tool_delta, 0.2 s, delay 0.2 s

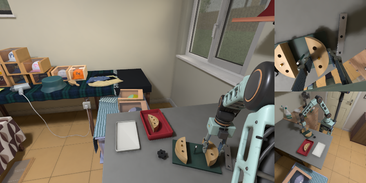R 385 574 457, 0 100 -1, 97 0 -24, 53. Base. Camera 1602, 0 46 89, 100 0 0

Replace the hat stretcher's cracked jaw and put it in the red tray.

R500500519500501500491 B500500500
